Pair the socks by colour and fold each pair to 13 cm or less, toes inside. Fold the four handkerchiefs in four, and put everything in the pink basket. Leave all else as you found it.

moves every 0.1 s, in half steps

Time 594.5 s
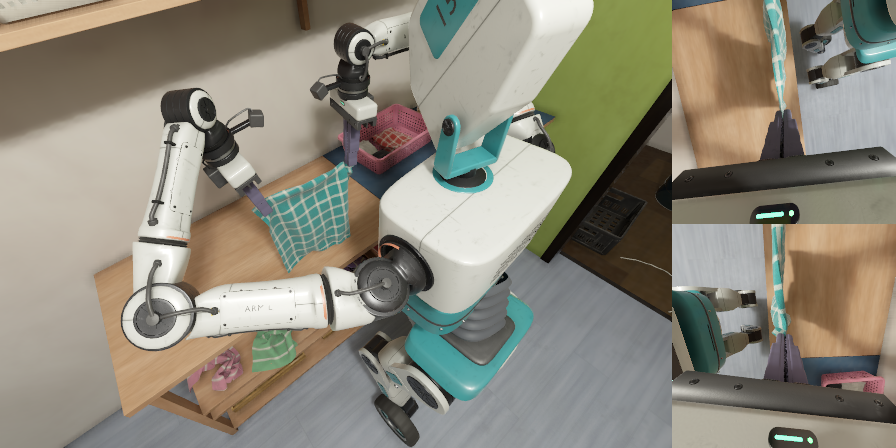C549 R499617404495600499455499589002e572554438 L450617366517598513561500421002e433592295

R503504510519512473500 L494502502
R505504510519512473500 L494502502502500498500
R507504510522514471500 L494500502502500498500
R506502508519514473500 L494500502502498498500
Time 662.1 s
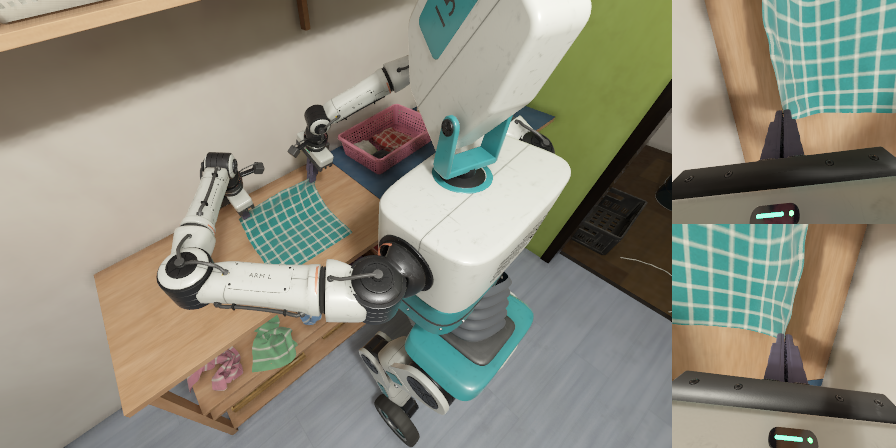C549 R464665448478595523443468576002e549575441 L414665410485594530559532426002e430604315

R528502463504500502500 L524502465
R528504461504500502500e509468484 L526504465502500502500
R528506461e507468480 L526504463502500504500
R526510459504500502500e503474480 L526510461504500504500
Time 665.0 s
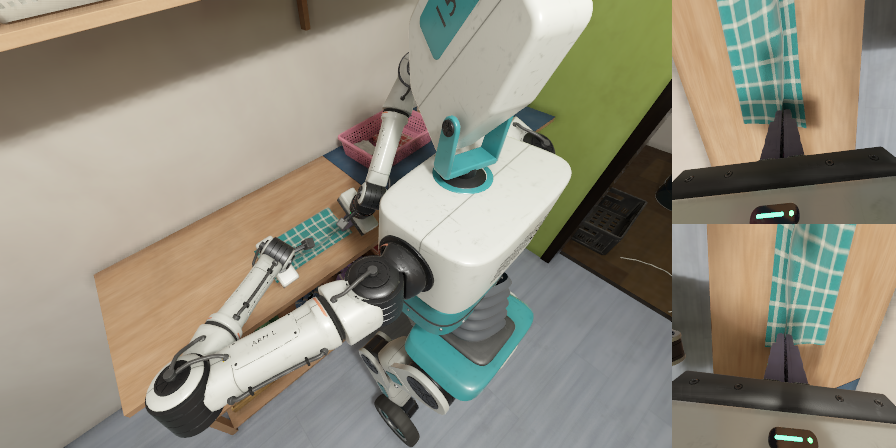C549 R489688412467587538448450569002e540576431 L439688374473586543555550433002e438613274

R504502496500500500506 L504502496500500500506
hold
R500500500
hold
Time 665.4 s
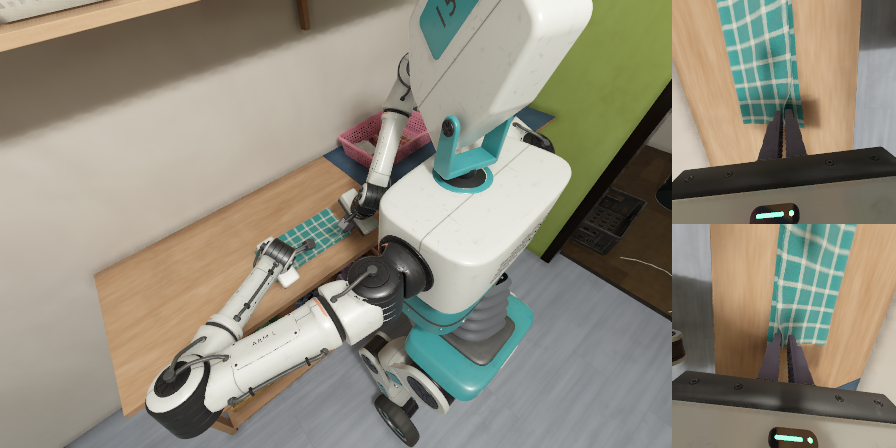C549 R490688411467587538448450569009e540576431 L439688373473586543555550433006e438613274

hold
R500500500500500500506 L500500500500500500506
hold
hold
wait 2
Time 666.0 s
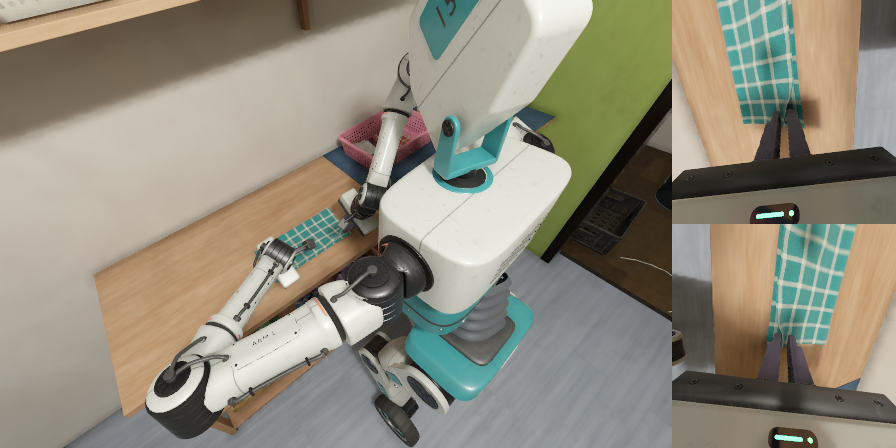C549 R490688411467587538448450569012e540576431 L439688373473586543555550433012e438613274

hold
R500500500500500500506 L498500500500500500506
hold
L500498500
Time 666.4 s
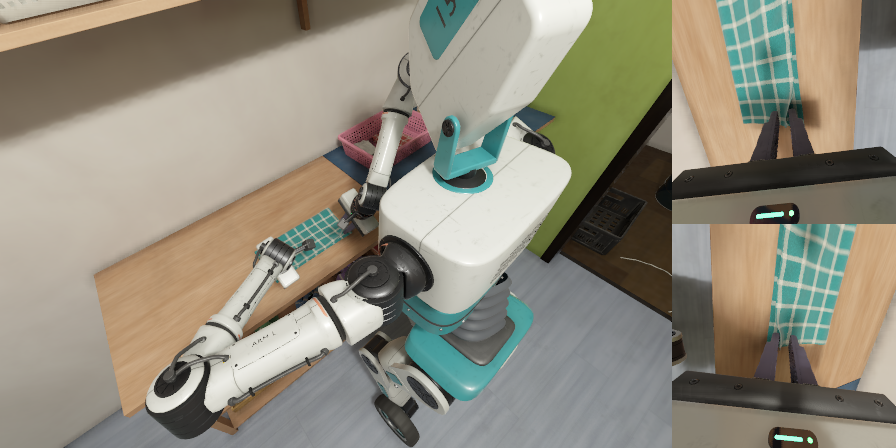C549 R490688411467587538448450569018e540576431 L439688373473586543555550433018e439613274

R502496496 L502496496
R504490494 L504492494
R507484490 L509484490
R509480490 L511480489
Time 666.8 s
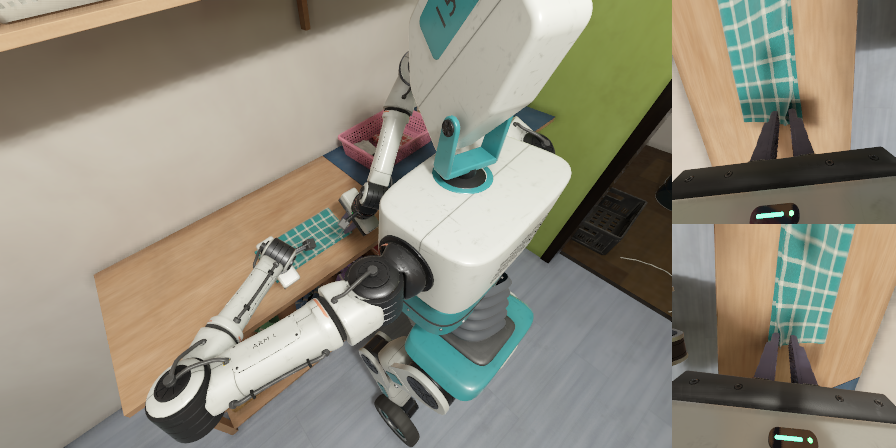C549 R490686410467587538448450569018e541575431 L440686372473586543555550433018e439613272

R509478490 L509478488
R508476494498500502506 L506476494500498498504
R510472505488502505500 L508470506498492492500
R513466517476506507512 L511464519495484484508
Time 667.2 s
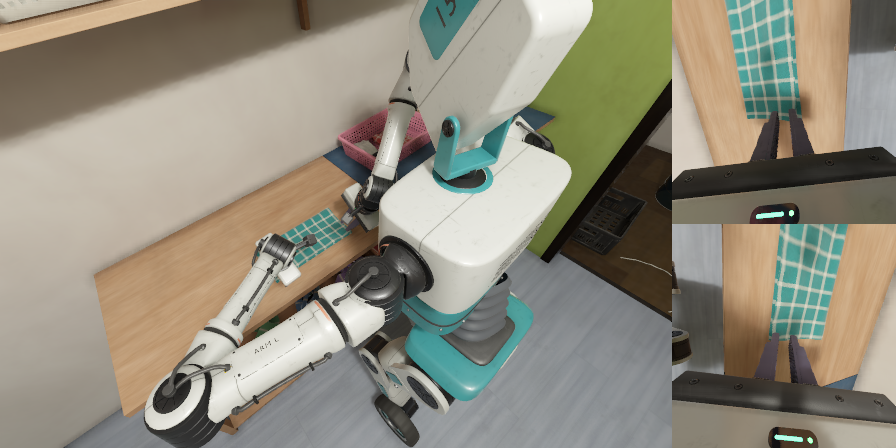C549 R492681409466587536449451570018e545571434 L441681370474587542557549434018e440611271

R518462529471506508500 L516458535495480478500
R524460537471506510507 L522458545495480478504
R526464541471506510500e614496568 L525466547495482480500
R524472539471506508503e611504558 L527474550495482480500
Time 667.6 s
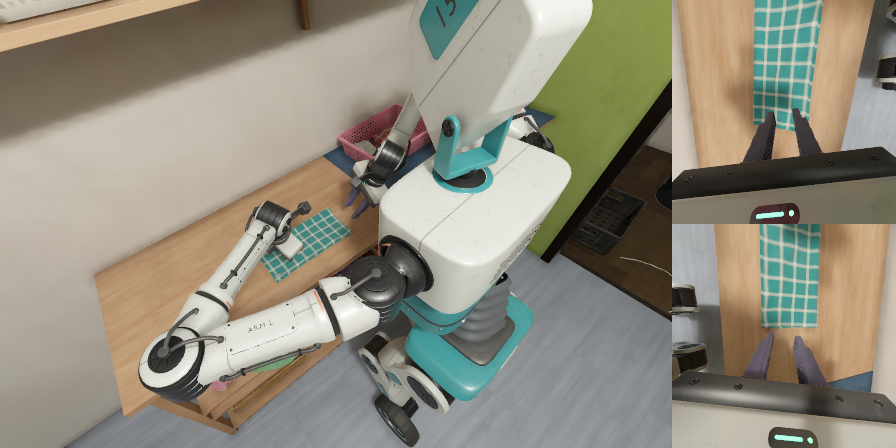C549 R497672417460590517456465583035e568569450 L446672380483592535574535443030e434609285

R518480535471504508500e603520550 L525486547497482482500
R514486533471504508503e596528543 L522496545497482488500e484486567
R514490531471506508500e590534535 L522502543497482490500
R514492531471506508500e587538529 L524502545497482490503
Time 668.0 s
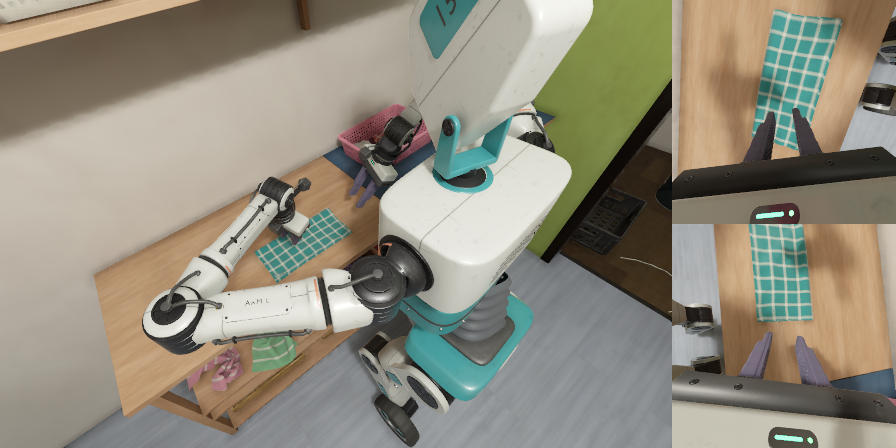C549 R501668424454589498461482590041e590575459 L451670390489595530585525453030e430606300

R512492529471506508500e581544522 L524502545497482488500
R510492529471506510505e575546516 L523500547497484490504
R510494529471506510500 L524502545497484490500
R510494529471506508503 L523502547499482490500
